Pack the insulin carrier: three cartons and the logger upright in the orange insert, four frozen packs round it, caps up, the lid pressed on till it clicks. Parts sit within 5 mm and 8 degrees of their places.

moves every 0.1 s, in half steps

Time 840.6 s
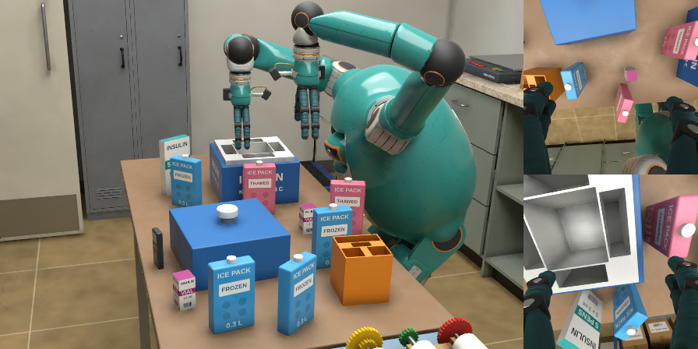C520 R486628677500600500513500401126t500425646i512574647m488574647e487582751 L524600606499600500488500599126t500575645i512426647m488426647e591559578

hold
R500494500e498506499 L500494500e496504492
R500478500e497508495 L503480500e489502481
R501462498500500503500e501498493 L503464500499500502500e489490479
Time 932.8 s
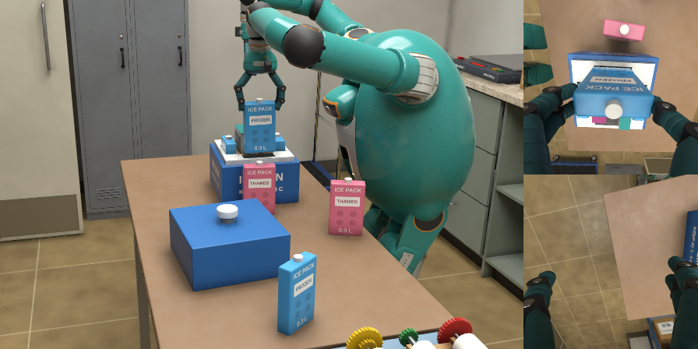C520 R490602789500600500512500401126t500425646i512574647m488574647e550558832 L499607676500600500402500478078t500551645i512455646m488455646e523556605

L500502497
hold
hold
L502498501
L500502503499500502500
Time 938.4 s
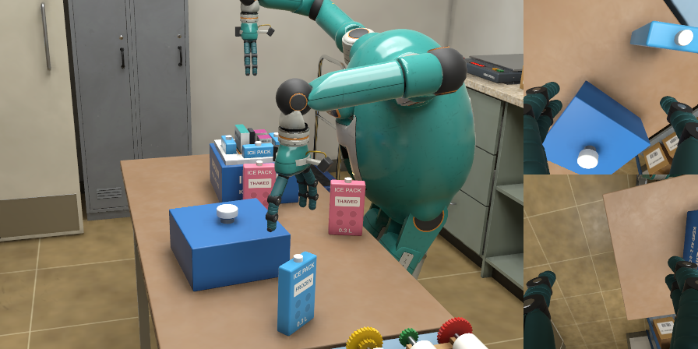C520 R490602789500600500512500401126t500425646i512574647m488574647e550557832 L515630544500600500444500417117t500568645i512433647m488434647e587561563

L512504393500484500500
Re498500499 L512504397500484500500e464514500
L509510421497486500500
L503514447497490500500
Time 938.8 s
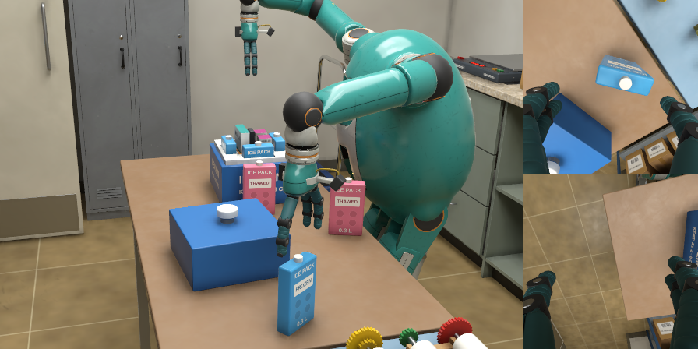C520 R490602789500600500512500401126t500425646i512574647m488574647e550558832 L518631523500600500454500411117t500568645i512433647m488434647e581564563

L504514472
L499508492
hold
hold
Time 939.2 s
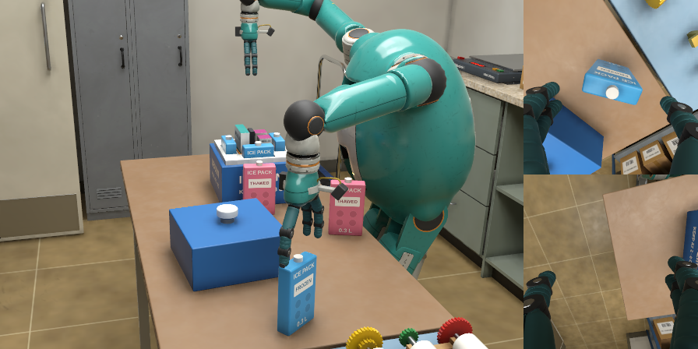C520 R490602789500600500512500401126t500425646i512574647m488574647e550557832 L518634519500600500456500410117t500568645i512433647m488434647e578566563

L502500501
hold
L500504500t500495500i500504500m500503500
L499524502500504500500t500487500i500512500m500511500
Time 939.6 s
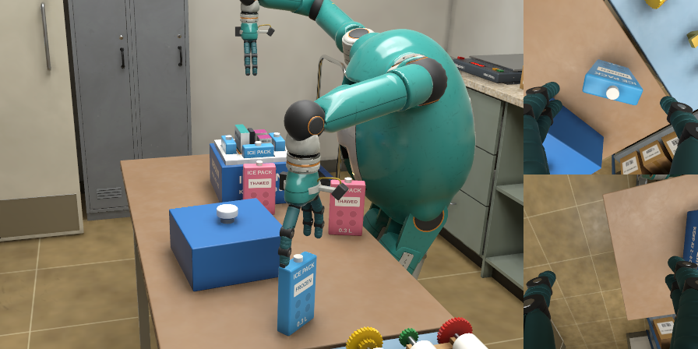C520 R490602789500600500512500401126t500425646i512574647m488574647e550557832 L518634519500600499456499410116t500567645i512434647m488434647e579566563

L498546503500506500500m500511500
L496552502t500491500i500511500m500511500
L497546500t500495500i500511500m500511500
L500528500t500496500i500510500m500511500
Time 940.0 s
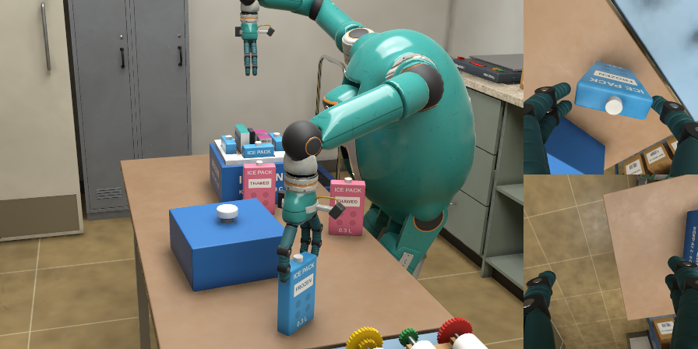C520 R490602789500600500512500401126t500425646i512574647m488574647e550558832 L518644520500600499453500412090t500555645i512448647m488447647e577569563

Lt500495500i500505500m500504500
Lt500507500i500504500m500504500
Lt500498501i500504500m500503500
Lt500483500i500516499m500515499
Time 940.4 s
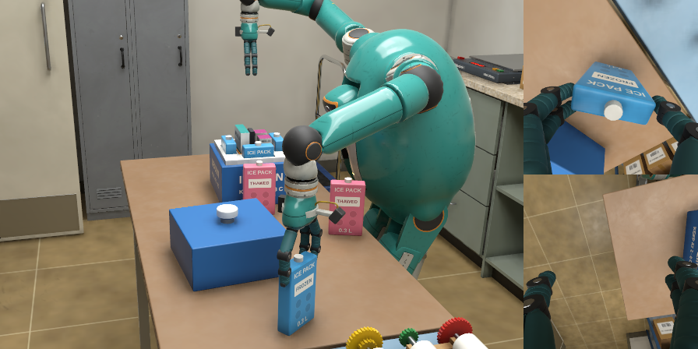C520 R490602789500600500512500401126t500425646i512574647m488574647e550557832 L518645520500600499453500412085t500556646i512453647m488453647e577569563

Lt500467497i500524497m500523497
Lt500468496i500525497m500522497
Li500527496m500514498
Lt500479498i500522498m500503500
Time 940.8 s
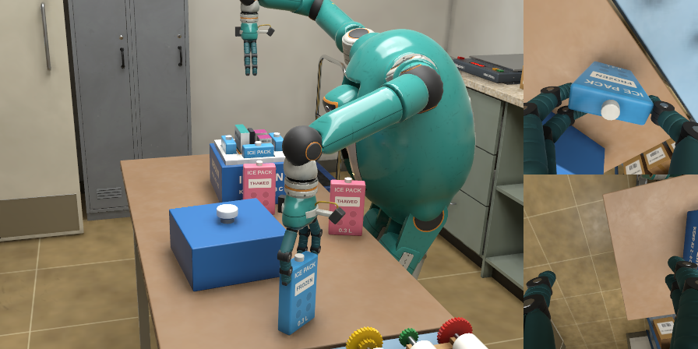C520 R490602789500600500512500401126t500425646i512574647m488574647e550557832 L518645519500600499453500412071t500549646i512453647m488468646e577570563

Lt500486499i500518499m500497501
Lt500491500i500512500
Lt500497500i500505500m500500499
Lt500501500i500501500m500501499
Lt500502500i500499500m500499500
Lt500503500i500498500m500497500
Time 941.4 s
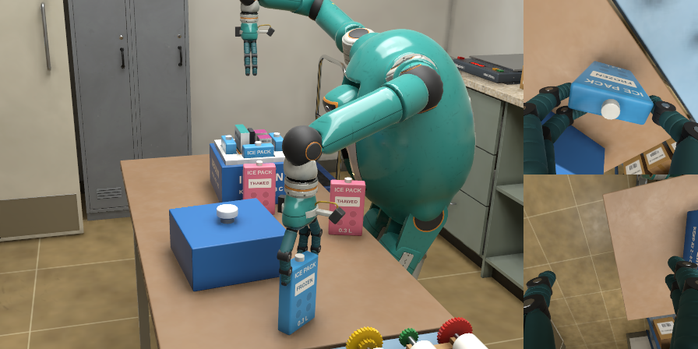C520 R490602789500600500512500401126t500425646i512574647m488574647e550557832 L518645519500600500453500412074t500551646i512451647m488467646e577570563

Lt500504500i500496500m500495500
Lt500512500i500488500m500477500
Lt500514500i500485500m500470500
Lt500509500i500490500m500470499
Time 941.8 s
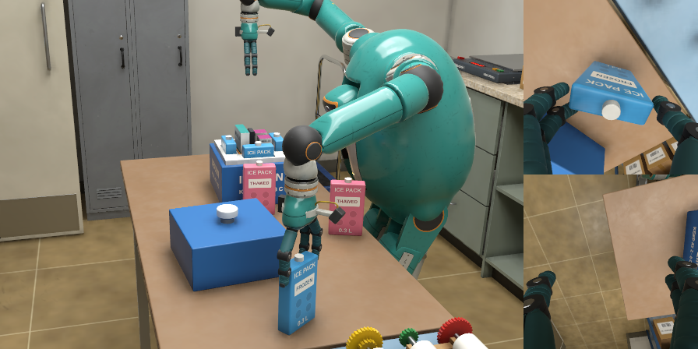C520 R490602789500600500512500401126t500425646i512574647m488574647e550557832 L518645520500600499453500412091t500558646i512444647m488455647e577569563

Lt500502499i500497499m500487499
Lt500499500m500498500
Lm500503501
hold
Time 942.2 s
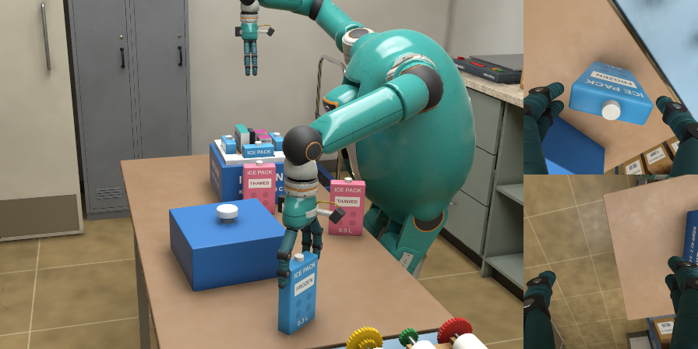C520 R490602789500600500512500401126t500425646i512574647m488574647e550557832 L518645520500600499453500412108t500563646i512439646m488437646e577569563

hold
Lm500501500
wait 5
L500500500500502500500
L500498500500508500500
L502496501499514502500
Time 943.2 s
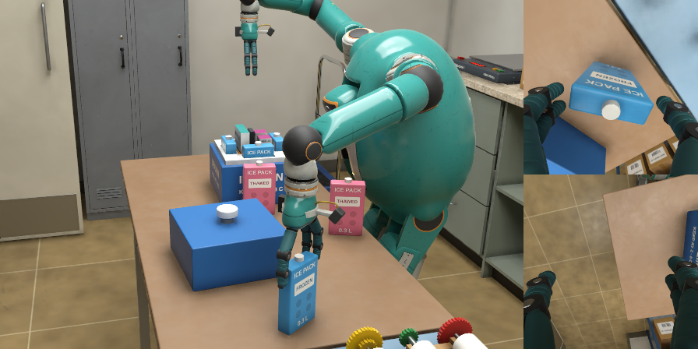C520 R490602789500600500512500401126t500425646i512574647m488574647e550557832 L518645520500600499451500413108t500563646i512438646m488438647e577569563

L503496500499518502500
L503496500498522499500
L503496500498520499500
L502496501499516502500
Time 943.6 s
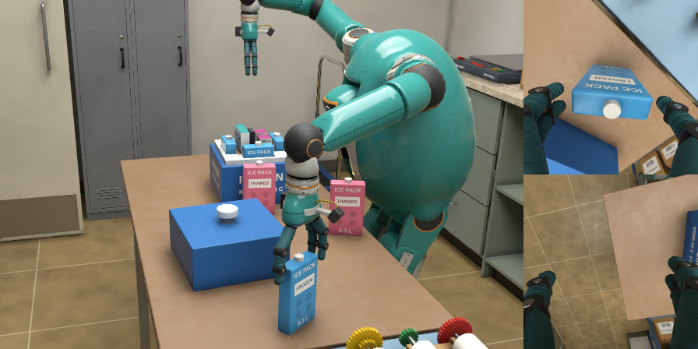C520 R490602789500600500512500401126t500425646i512574647m488574647e550557832 L518644519500600498438499421108t500563646i512438646m488438647e578569563

hold
L500500500500502500500
hold
hold
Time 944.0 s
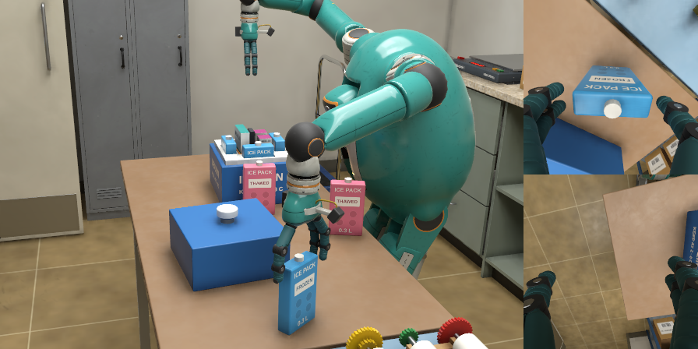C520 R490602789500600500512500401126t500425646i512574647m488574647e550557832 L519644519499600498436498424108t500563646i512438646m488438647e579568562

L500500500500502500500t500496500i500505500m500504500
L500500500500504500500t500488500i500513500m500512500
Li500513500m500512500
Lt500491500i500512500m500512500
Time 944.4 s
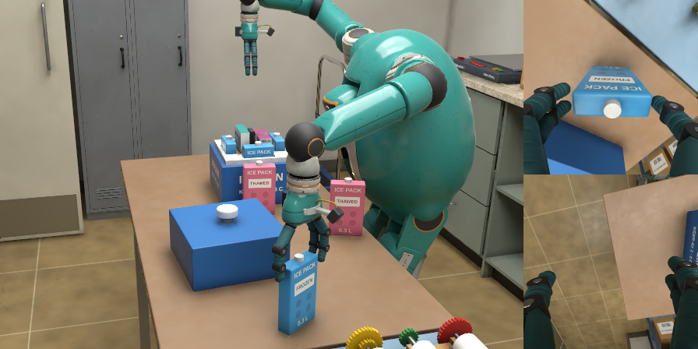C520 R490602789500600500512500401126t500425646i512574647m488574647e550557832 L519644519499600498434498425089t500555646i512448646m488447647e579568562

Lt500495500i500506500m500505500
Lt500496500i500504500m500505500
Lt500501500i500505500m500504500
Lt500489501i500514500m500513500
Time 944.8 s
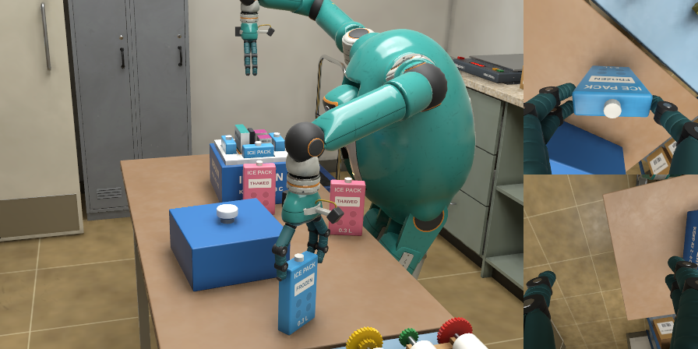C520 R490602789500600500512500401126t500425646i512574647m488574647e550557832 L519644520499600498434498425082t500552646i512453646m488453647e579568562

Lt500476499i500523498m500521498
Lt500472498i500523498m500522498
Lt500468495i500527496m500525496
Lt500471496i500525497m500523497
Lt500475497i500523497m500521497
Lt500478498i500521498m500519498
L500494500t500476498i500522498m500520498
L500472500t500469496i500527496m500525497
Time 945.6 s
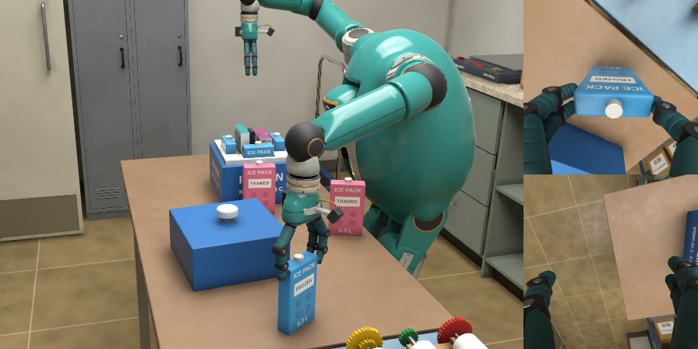C520 R490602789500600500512500401126t500425646i512574647m488574647e550558832 L519644520500600498434498425079t500551646i512455646m488455647e579568562

L499444502t500468495m500526496
L499418512500502500500t500467495i500528496
L498404526
L493408551500504500500t500468496
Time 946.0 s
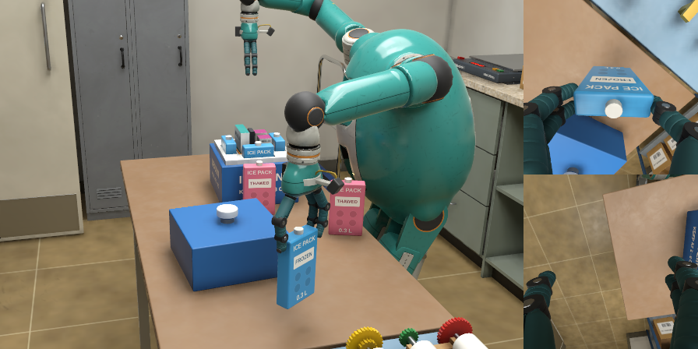C520 R490602789499600500512500401126t500425646i512574647m488574647e550557832 L518628522499600498434498425078t500551645i512455647m488455647e582564563

L491424574500508500500
L488446590501510498500
L485460600501510498500
L483472606501510498500
